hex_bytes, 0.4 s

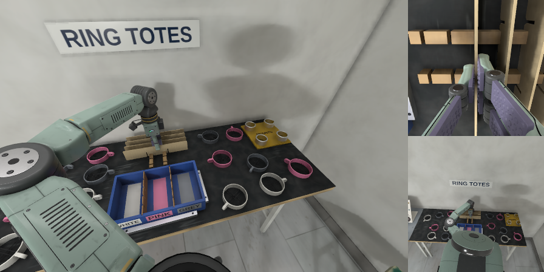R -214 490 511, 0 100 0, -25 0 97, 2. Base. Head -13 40. Camera 548, 0 64 77, 100 0 0

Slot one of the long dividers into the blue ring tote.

8026BB51C800800800FFF800800800800800
